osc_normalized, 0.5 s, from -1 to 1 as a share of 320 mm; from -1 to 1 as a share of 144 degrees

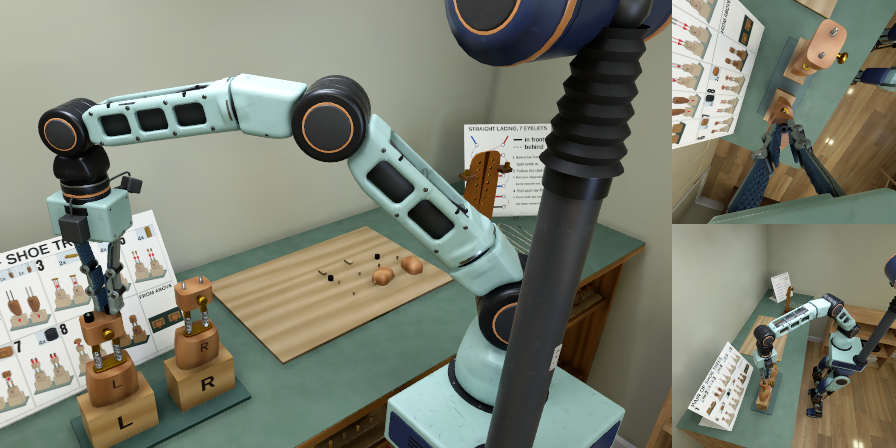R 466 434 291, -1 1 -100, -76 -65 0, 14. Base. Camera -309 594 811, 69 -55 -47, -61 -79 3

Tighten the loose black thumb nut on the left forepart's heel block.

[0.000, -0.003, -0.001, -0.003, 0.002, -0.259, 0.70, 0.000, 0.000, 0.000]
